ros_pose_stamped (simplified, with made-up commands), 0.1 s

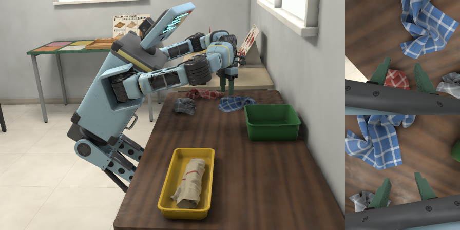R 526 -35 114, -1 0 -100, 59 -81 -1, 50. L 538 143 111, 0 1 -100, -67 -74 0, 50. Base. Camera 475 -1737 645, -12 93 -35, 99 11 -6
right_pose: {position: {x: 0.5263, y: -0.0349, z: 0.1138}, orientation: {x: -0.950, y: -0.312, z: 0.002, w: 0.002}}
right_gripper: {position: 0.0504}
left_pose: {position: {x: 0.5380, y: 0.1434, z: 0.1114}, orientation: {x: -0.932, y: 0.362, z: 0.002, w: 0.003}}
left_gripper: {position: 0.0496}
base: {forward: 0.0000, left: 0.0000, turn_left: 0.000}

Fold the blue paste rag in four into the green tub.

right_pose: {position: {x: 0.5270, y: -0.0303, z: 0.1129}, orientation: {x: -0.955, y: -0.296, z: 0.000, w: 0.005}}
left_pose: {position: {x: 0.5391, y: 0.1477, z: 0.1103}, orientation: {x: -0.936, y: 0.352, z: 0.001, w: 0.002}}
base: {forward: 0.0000, left: -0.0002, turn_left: 0.000}
